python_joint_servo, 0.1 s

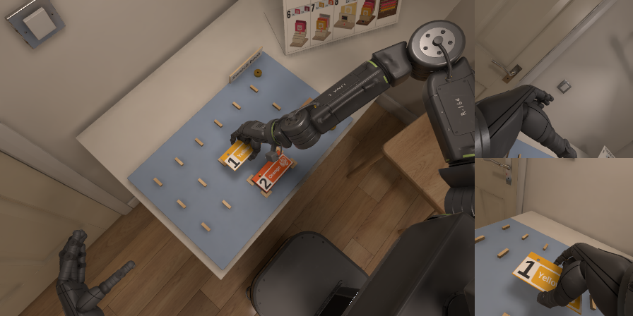R joints 104 40 -122 117 42 -44 109, 520 -71 72, 1 36 -93, 100 0 1, 32, tips 13 8 105, 12 70 105, 5 37 58, -8 34 51, -18 34 46. L joints 10 57 17 115 102 -43 63, 506 291 340, 25 -97 1, -97 -25 1, 81, tips 13 10 103, 18 -89 104, 3 -89 105, -11 -90 102, -24 -88 86. Torso joints 695. Camera 342 179 868, 20 -26 -94, -74 -67 3
right.servo_j([1.807, 0.705, -2.136, 2.037, 0.730, -0.764, 1.911])
right.gripper.move(0.032)
right.move_thumb(0.013, 0.008, 0.105)
right.move_index(0.012, 0.070, 0.105)
right.move_middle(0.005, 0.037, 0.058)
right.move_ring(-0.008, 0.034, 0.051)
right.move_little(-0.018, 0.034, 0.046)
left.servo_j([0.181, 0.992, 0.298, 2.009, 1.788, -0.742, 1.098])
left.gripper.move(0.081)
left.move_thumb(0.013, 0.010, 0.103)
left.move_index(0.018, -0.089, 0.104)
left.move_middle(0.003, -0.089, 0.105)
left.move_ring(-0.011, -0.090, 0.102)
left.move_little(-0.024, -0.088, 0.086)
torso.move(0.695)

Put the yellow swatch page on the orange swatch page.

right.servo_j([1.824, 0.831, -2.151, 2.264, 0.647, -0.869, 1.974])
right.gripper.move(0.017)
right.move_thumb(0.014, 0.013, 0.105)
right.move_index(0.013, 0.066, 0.105)
right.move_ring(-0.008, 0.035, 0.052)
right.move_little(-0.017, 0.034, 0.047)
left.servo_j([0.181, 0.992, 0.296, 2.008, 1.786, -0.741, 1.098])
